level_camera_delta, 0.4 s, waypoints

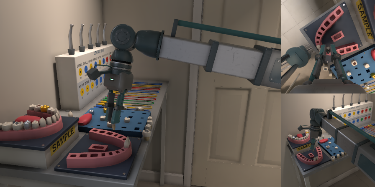R -83 265 622, -17 97 -20, -77 0 64, 12. Base. Camera 1241, 0 30 96, 100 1 0

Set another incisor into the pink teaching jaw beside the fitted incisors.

R529537464500504499499
